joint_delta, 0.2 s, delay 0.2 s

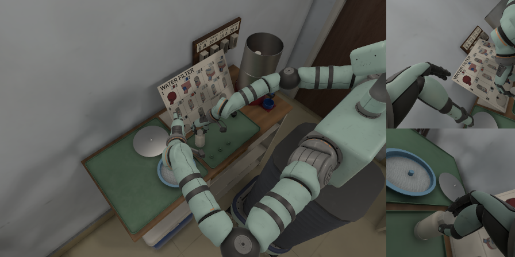R joints 83 -9 -86 47 72 -50 54, 466 243 911, 0 0 -100, 70 71 0, 22, tips 13 22 104, 18 57 105, 3 56 105. L joints -23 90 23 112 139 -35 -36, 428 392 1131, 39 -28 -88, -72 51 -48, 81, tips 13 11 103, 18 -89 104, 4 -89 105. Torso joints 323. Base. Camera 31 680 1870, 41 -37 -83, -67 -75 0

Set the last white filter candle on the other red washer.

R593560508600581439554484t504535484i499477491m501488495 L499499500501499500500499t500500500i500501500m500501500 B500500500
